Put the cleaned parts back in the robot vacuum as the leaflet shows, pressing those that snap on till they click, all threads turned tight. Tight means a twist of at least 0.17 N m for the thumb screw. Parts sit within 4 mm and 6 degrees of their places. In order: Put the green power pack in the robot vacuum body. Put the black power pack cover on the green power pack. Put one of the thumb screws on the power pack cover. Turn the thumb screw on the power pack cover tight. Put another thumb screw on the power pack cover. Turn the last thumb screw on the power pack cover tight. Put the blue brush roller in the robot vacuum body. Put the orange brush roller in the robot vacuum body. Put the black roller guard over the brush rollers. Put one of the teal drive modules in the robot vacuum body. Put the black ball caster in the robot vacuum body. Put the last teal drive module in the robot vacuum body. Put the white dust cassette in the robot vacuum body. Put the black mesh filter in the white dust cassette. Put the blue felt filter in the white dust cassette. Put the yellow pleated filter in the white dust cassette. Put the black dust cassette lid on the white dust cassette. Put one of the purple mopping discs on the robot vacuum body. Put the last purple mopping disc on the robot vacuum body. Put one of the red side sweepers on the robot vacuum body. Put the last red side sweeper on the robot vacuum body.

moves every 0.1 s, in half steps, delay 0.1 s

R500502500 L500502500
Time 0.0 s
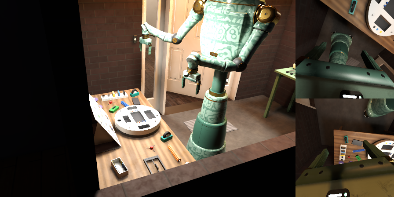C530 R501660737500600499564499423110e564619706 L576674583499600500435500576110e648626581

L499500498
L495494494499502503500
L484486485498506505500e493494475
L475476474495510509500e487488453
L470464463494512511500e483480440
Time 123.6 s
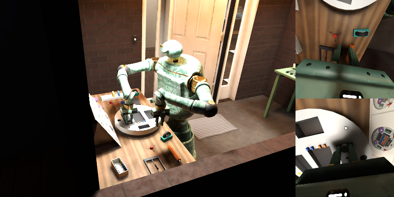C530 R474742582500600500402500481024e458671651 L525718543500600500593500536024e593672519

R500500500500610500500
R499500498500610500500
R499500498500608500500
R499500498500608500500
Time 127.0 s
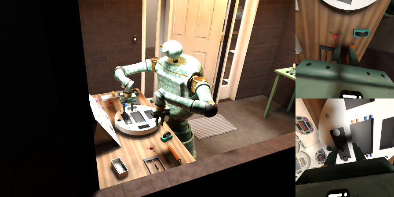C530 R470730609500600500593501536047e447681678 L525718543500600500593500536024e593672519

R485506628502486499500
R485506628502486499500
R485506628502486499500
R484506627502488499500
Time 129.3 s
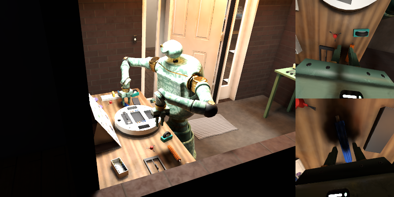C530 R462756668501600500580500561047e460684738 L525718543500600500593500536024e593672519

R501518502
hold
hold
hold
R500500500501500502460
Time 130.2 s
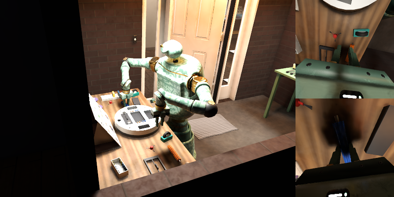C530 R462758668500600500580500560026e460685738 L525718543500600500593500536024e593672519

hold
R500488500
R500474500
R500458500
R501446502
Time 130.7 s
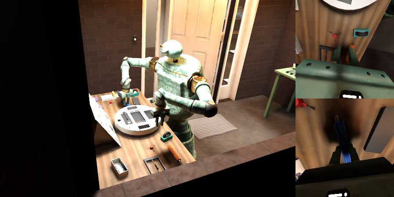C530 R462752668500600500580500560026e460683739 L525718543500600500593500536024e593672519

R501432502
R503422496e498470505
R510418480500502500500e485472483
R522422457
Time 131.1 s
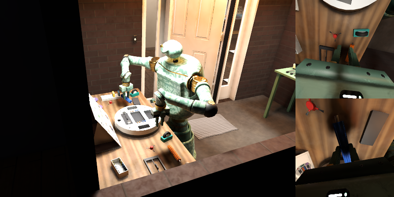C530 R463736667500600500580500560026e459677739 L525718543500600500593500536024e593672519

R537448428500506500500
R548476405499510498500
R554494393499512498500
R556498392499512498500
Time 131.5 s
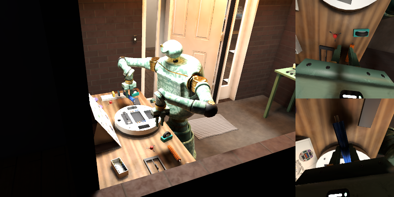C530 R472728648500600500584500555026e449679716 L525718543500600500593500536024e593672519

R554500393498512501500
R554500393498514501500
R554500393497514499500
R555502395497512499500
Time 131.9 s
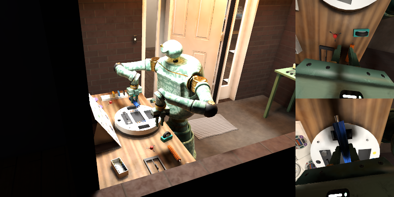C530 R484728626500600501589500546026e446682687 L525718543500600500593500536024e593672519

R552508403497512499500
R542516416497512499500
R529534440497510499500
R517546466498508501500
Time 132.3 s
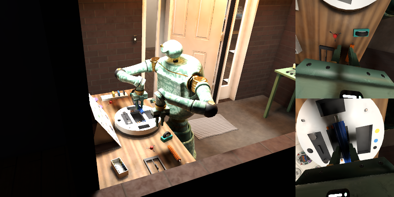C530 R493731608500600500592500539026e452686667 L525718543500600500593500536024e593672519

R508544485
R502534495
R500520500
hold
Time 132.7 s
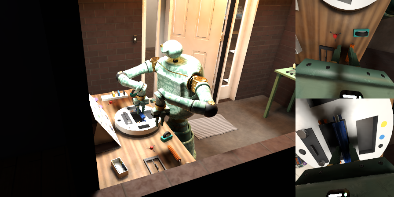C530 R494738606500600500593500537026e453690665 L525718543500600500593500536024e593672519

hold
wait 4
R498510501502502499500
R496518502
R496520502
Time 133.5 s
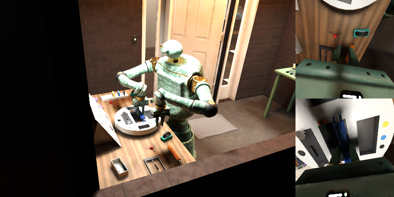C530 R494740606500600501593500536026e453691666 L525718543500600500593500536024e593672519

R499520503
R501518502
R500514500
R500508500
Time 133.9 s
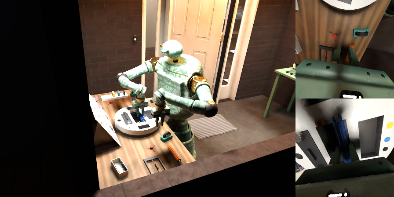C530 R493743606500600501593500536026e454693666 L525718543500600500593500536024e593672519

hold
hold
R500508500500502500510
R500508500500502500508
hold
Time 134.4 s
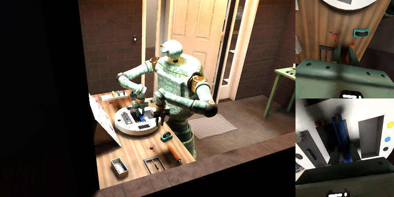C530 R493743606500600501594499535035e454693666 L525718543500600500593500536024e593672519

hold
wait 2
R500486500 L515512489500500500524
R499466503 L530524475
R494446507 L548538460
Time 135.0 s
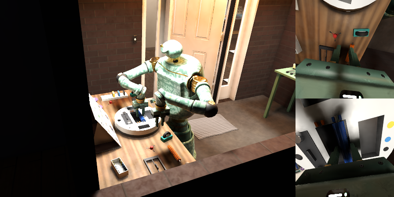C530 R493741606500600501594499535034e453691666 L527720541500600500593500536048e597673519

R483438517500498500500 L559548451
R459444539500496500500 L569556444
R436456561500496500500 L572560442
R424468573500496500500 L560564450
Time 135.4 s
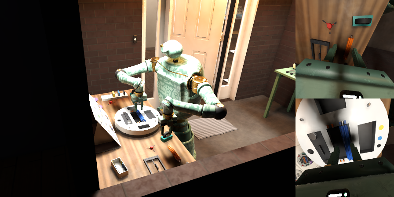C530 R487729612500600500593500537034e448683676 L540731530500600500593500536048e614677521

R418476576500496500500 L548568460
R415480577500496500500 L532568474
R417482577503494501500 L518560487
R416480579503494501500 L508548494
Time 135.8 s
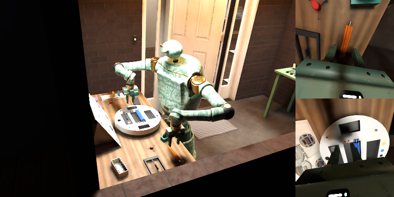C530 R469723628500600499592500540034e445678698 L549745523500600500593500536048e621679524

R418480576501496502500 L504534498
R432484563 L501518502
R450490548500498500500
R472496526
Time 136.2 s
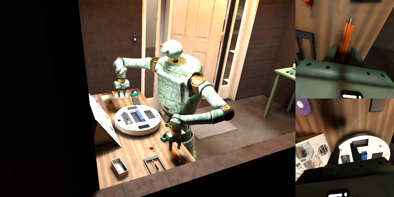C530 R453719642500600499591500542034e448674715 L549750522500600500593500536048e621681524

hold
hold
hold
hold
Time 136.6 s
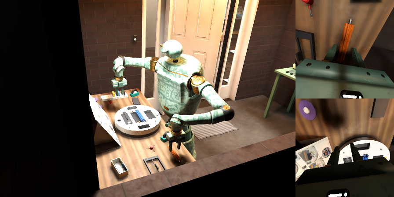C530 R451718644500600499590500543034e448673716 L549750522500600500593500536048e621681524

L499512498
L498524496
L499530498
L500530500
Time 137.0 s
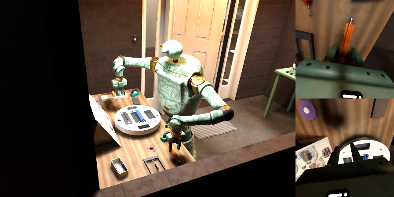C530 R451718644500600500590500543034e448673716 L549753522500600500593500536048e620682524

L501524502
L501516502
L500510500
hold
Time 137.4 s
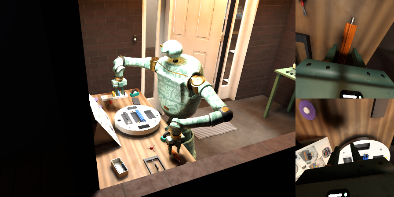C530 R451718644500600499590500543034e448673716 L549758522500600500593500536048e619683524

hold
hold
L503500501500500500460
L502500499500500500460
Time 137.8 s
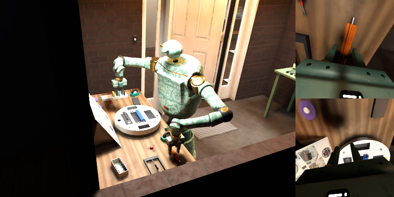C530 R451718644500600500590500543034e448673716 L549758522500600500593500536033e619683524

L500502500500500500467
hold
hold
hold
L500488500
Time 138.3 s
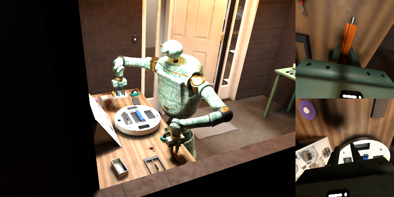C530 R451718644500600500590500543034e448673716 L549758522500600500593500536027e619683524

L500472500
L500454500
L501440502
L501424502
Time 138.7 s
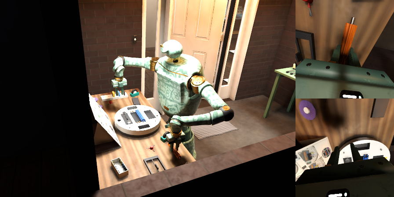C530 R451718644500600500590500543034e448673716 L549748522500600500593500536027e621680524

L496414506
L474418530
L452432558
L433458580e422494479
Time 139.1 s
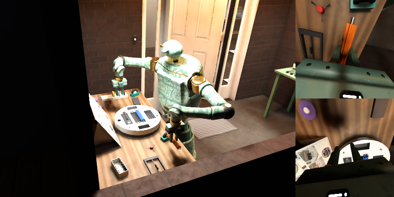C530 R451718644500600500590500543034e448673716 L544731528500600500593500536027e616677522

L426482592
L424494597
L422498598
L422498598
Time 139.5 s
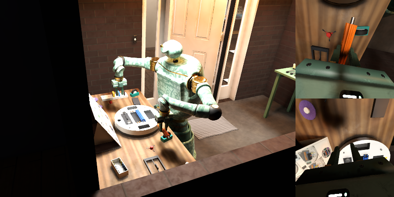C530 R451718644500600500590500543034e448673716 L528728548501600499593500536027e594677519

L422498598
L422498598
L422500598
L421500596
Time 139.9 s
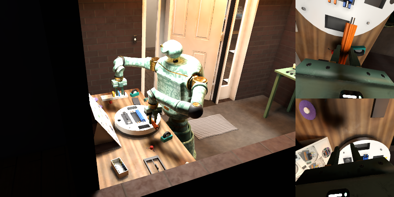C530 R451718644500600500590500543034e448673716 L511728568501600499593499536027e567676524

L422500598
L422498598
L423500596e405502571
L427506589e418510574
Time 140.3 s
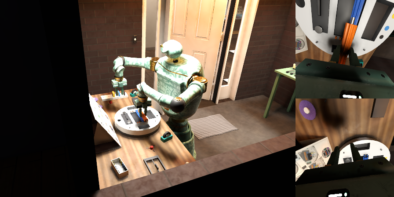C530 R451718644500600500590500543034e448673716 L494727589501600499593499536027e544675538

L436516581
L455532559
L472546535
L487544515
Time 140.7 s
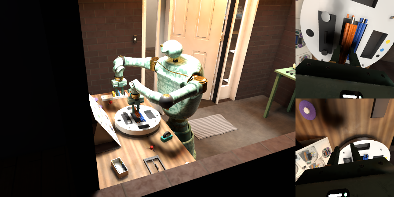C530 R451718644500600500590500543034e448673716 L484733602501600499593499536027e533679550

L497534504
L502520499
hold
L500504500
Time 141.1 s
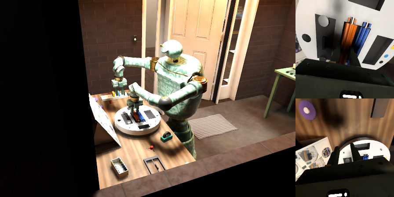C530 R451718644500600500590500543034e448673716 L483738602500600500593500536027e533682550

hold
hold
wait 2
L502508499
L504516498
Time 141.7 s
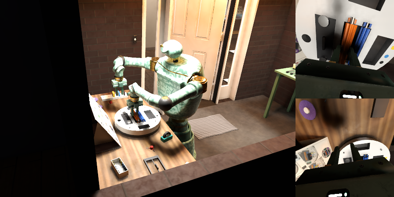C530 R451718644500600499590500543034e448673716 L483738602500600500593500536027e533683550

L502520499
L502518499
L502516499
L500514500
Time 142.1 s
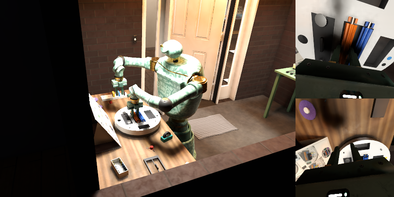C530 R451718644500600499590500543034e448673716 L483742602500600500593500536027e534685550

hold
hold
hold
L501504502500498500510
L501504502500498500508
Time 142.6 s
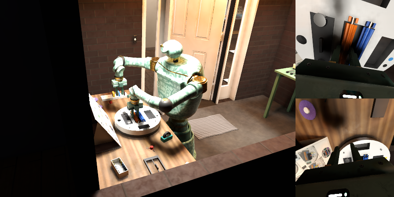C530 R451718644500600500590500543034e448673716 L483743602500600500593500536029e534686550

hold
hold
hold
hold
L500478500
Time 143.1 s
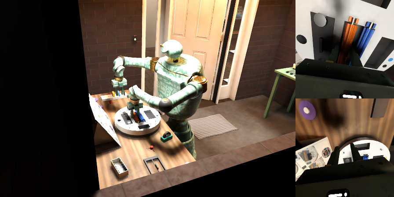C530 R451718644500600500590500543034e448673716 L483743602500600500593500537034e534686550

L502454495
L513442465
L524446429
L533466401e561486432
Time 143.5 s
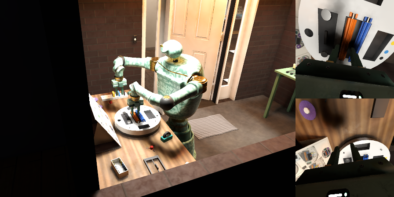C530 R451718644500600499590500543034e448673716 L486732595500600500593500537035e538678544

L538488383
L540502378
L541504375
L541506375
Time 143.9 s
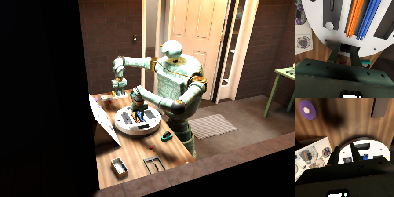C530 R451718644500600499590500543034e448674716 L494730569500600500593500537035e555679530

L540506378
L542506377
L540504378
L540504378
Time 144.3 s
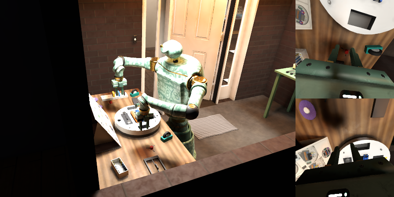C530 R451718644500600499590500543034e448674716 L502731543500600500593500537035e572680523

L540504378
L540504378
L542506377
L540506378
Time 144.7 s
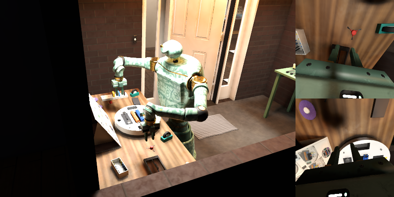C530 R451718644500600499590500543034e448674716 L511731516500600500593500537035e584681520

L539512380
L534532394
L527552412
L518564443
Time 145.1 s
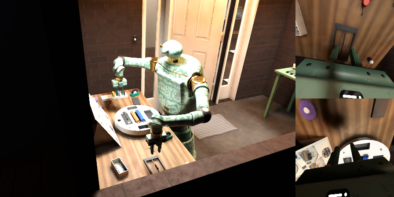C530 R451718644500600499590500543034e448674716 L519737493500600501593500537035e586684520

L509566472
L503554492
L500538500
L498522501
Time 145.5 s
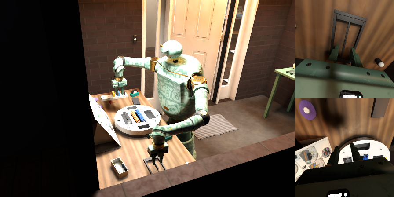C530 R451718644500600499590500543034e448674716 L520749489500600500593500537035e585689521

L499510503500500500500
hold
hold
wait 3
L498514501
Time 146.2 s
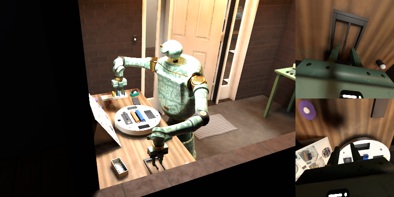C530 R451718644500600500590500543034e448674716 L520750489500600500593500537035e585690522

L498526501
L498530501
L500524500
L500516500
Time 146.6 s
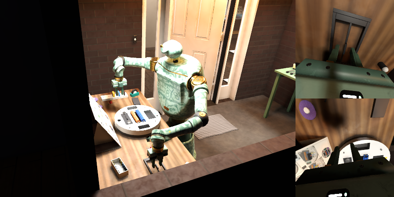C530 R451718644500600500590500543034e448674716 L520754489500600500593500537035e584692522

hold
hold
hold
L503500501500500500466
hold
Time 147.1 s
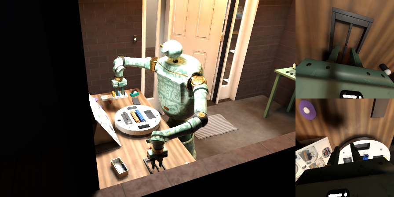C530 R451718644500600500590500543034e448674716 L519756489500600500593500537035e584692522

hold
L500502500
hold
hold
L500488500
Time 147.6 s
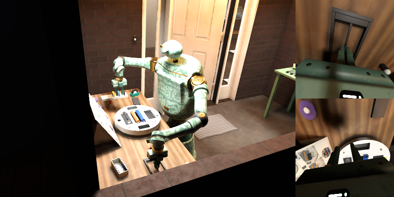C530 R451718644500600500590500543034e448674716 L520755489500600500593500537005e584692522

L500472500
L500454500
L499442503
L498426505
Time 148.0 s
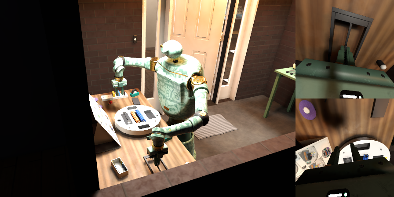C530 R451718644500600500590500543034e448674716 L519746489500600500593500537005e585689521

L498418514
L491418542
L481428573
L474452596
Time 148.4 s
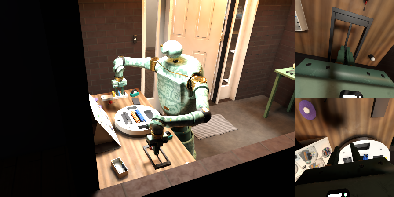C530 R451718644500600500590500543034e448674716 L517729498500600499593501537005e586681520

L470476611
L467494619
L467496624
L469498623
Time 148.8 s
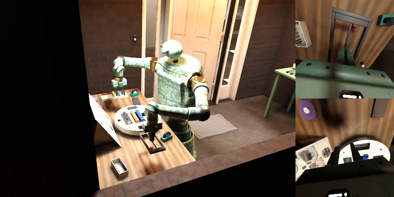C530 R451718644500600500590500543034e448674716 L510726522500600499593500537005e582679520

L469498623
L468498621
L468496621
L468496621
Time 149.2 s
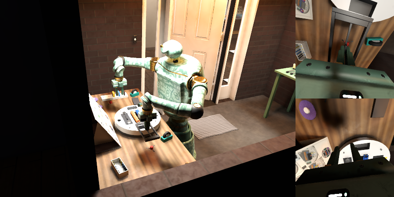C530 R451718644500600500590500543034e448674716 L503725547500600500593500537005e571677523

L468498621
L468498621
L469496618
L469496618501502502500
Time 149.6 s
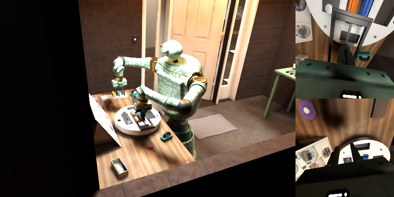C530 R451718644500600500590500543034e448674716 L496724573501600500593499537005e554674530

L469496618
L472502610
L475508598
L481520577e453514551
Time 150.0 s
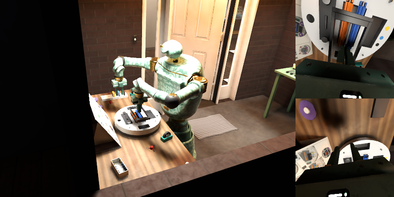C530 R451718644500600500590500543034e448674716 L490724596500600499593500536005e538671543

L486530555e468526539
L492532530
L499528512
L501518502
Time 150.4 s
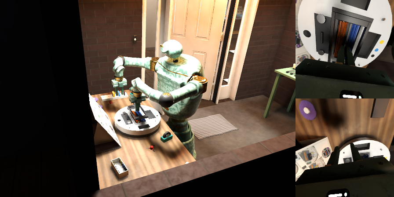C530 R451718644500600500590500543034e448673716 L488730604500600500593500536005e534676548

L500508500
hold
hold
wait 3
L504508500
